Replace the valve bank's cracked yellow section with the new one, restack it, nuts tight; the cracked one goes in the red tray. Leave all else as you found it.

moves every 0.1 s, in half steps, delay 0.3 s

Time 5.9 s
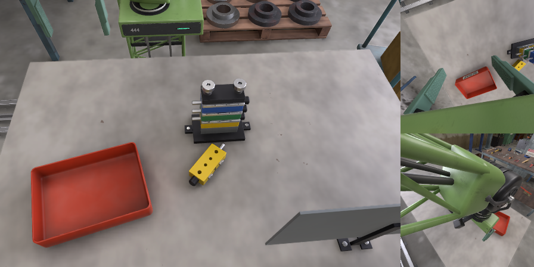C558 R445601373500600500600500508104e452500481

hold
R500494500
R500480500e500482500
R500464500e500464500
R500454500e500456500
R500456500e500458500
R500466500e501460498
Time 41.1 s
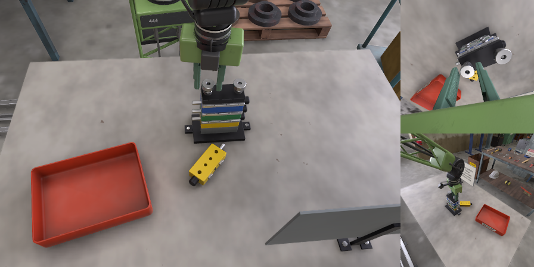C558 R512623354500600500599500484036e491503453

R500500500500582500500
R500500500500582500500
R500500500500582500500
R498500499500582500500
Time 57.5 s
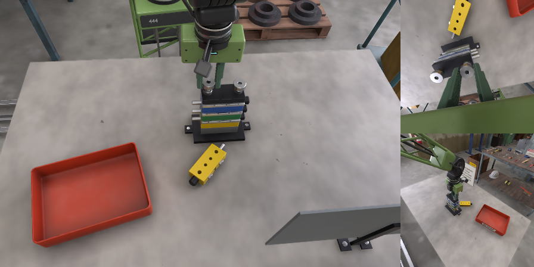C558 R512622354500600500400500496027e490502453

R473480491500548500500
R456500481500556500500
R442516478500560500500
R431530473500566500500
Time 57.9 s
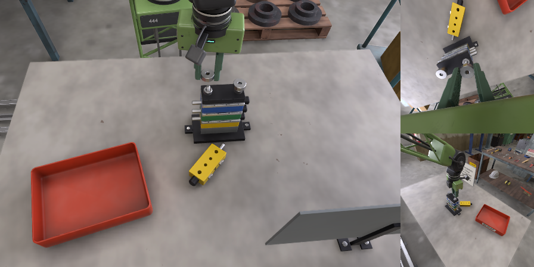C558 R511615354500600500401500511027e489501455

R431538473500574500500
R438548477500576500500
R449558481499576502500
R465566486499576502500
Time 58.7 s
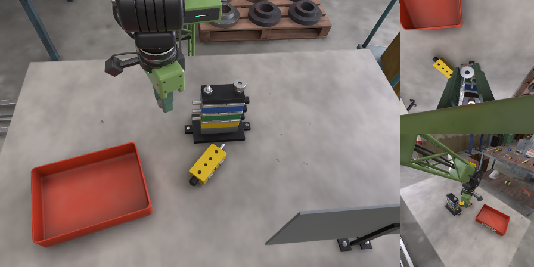C558 R488630345500600500458500591027e480507444

R500584500500570500500
R500570500500554500500
R500556500500536500500
R500542500500518500500
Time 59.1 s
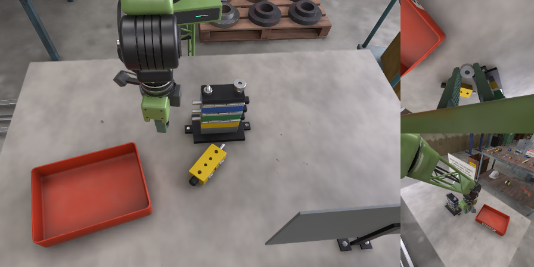C558 R487649345500600500514500599027e480513435

R500532500500506500500
R500522500
R500514500
hold
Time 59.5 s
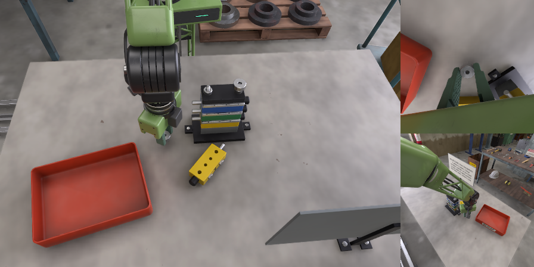C558 R486662344500600500542500591027e480519428

R499506502
hold
hold
R501504503500500500513
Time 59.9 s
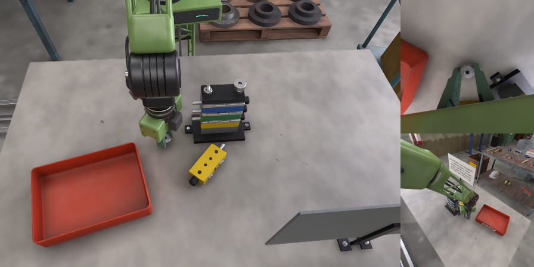C558 R486665344500600500542500591027e480520426

R501502503
R500498500
hold
R500492500
R500482500500502500500
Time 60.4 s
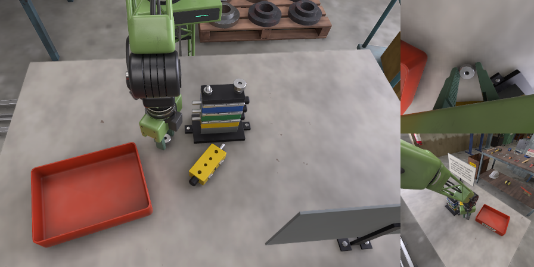C558 R487665345500600500543500590041e480520426

R500464500500516500500
R500448500500536500500
R500438500500554500500
R500432500500568500500
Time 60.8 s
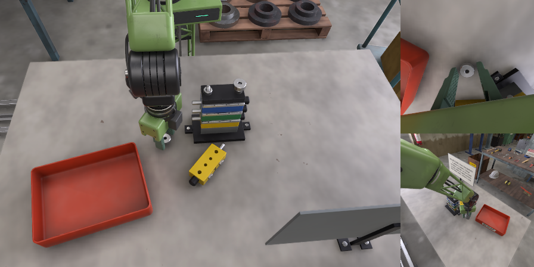C558 R487663344500600500543500590040e480519427

R500432500500574500500
R500432500500576500500
R500432500500576500500
R500434500501576498500
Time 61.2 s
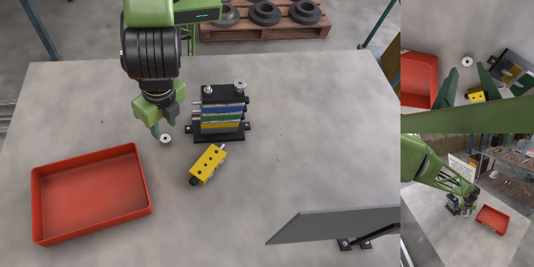C558 R487650344500600500573500568040e480514434

R500432500501576498500
R500432500502576501500
R502436501502576501500
R506440502500576500500
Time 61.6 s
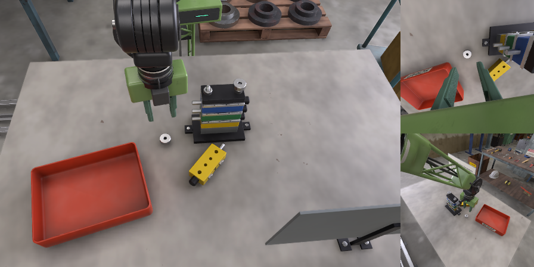C558 R487635344500600499598500518040e479509441

R513446504500574500500
R522456505500572500500
R530468506500570500500
R535472510500570500500
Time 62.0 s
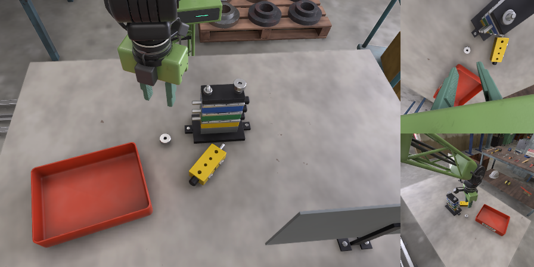C558 R487621345500600500592500462040e479505447

R543482510500570500500
R549492512500568500500
R554496514500568500500
R558498515500568500500
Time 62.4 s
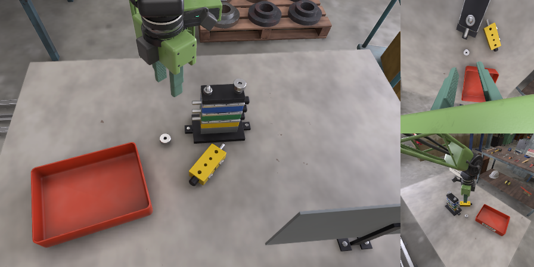C558 R493613346500600500560500420040e481503451

R558500515501566498500
R558500515501566498500
R558500515500566500500
R560500516500566500500
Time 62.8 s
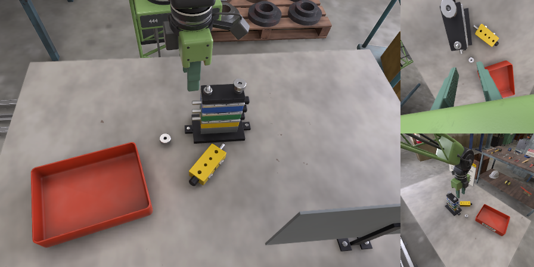C558 R504612349500600500513500401040e486502453

R559500513500568500500
R555502512500568500500
R549510512500568500500
R540520511500568500500
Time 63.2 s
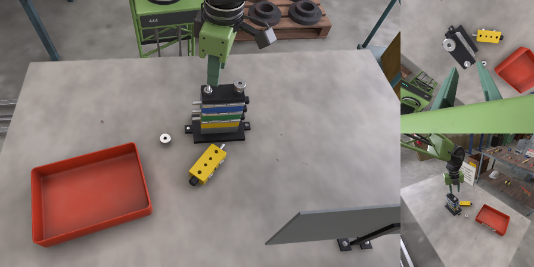C558 R517612353500600500465500406040e492501455

R525530506500560500500
R514538503501546498500
R504540501501526498500
R500538500500510500500
